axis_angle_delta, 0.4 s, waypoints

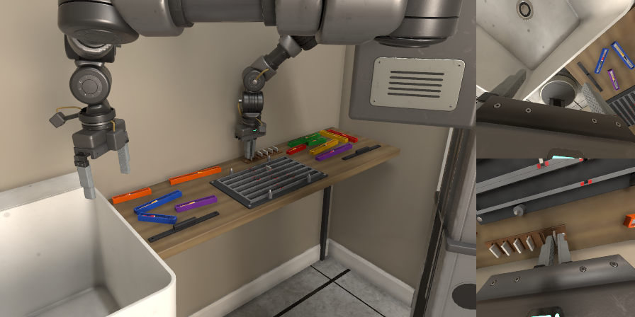R 508 -487 21, 7 -5 -100, 56 83 0, 9. L 608 177 225, 0 0 -100, 0 -100 0, 110. Base. Camera 99 782 597, 31 -86 -41, -94 -33 -2

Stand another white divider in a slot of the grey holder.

right position: 0.0 0.0 0.5; rotation: -0.17 -0.33 0.93 0.7; gripper: 0.0
left position: 0.1 0.0 0.0
base: 0.0 0.0 0.0
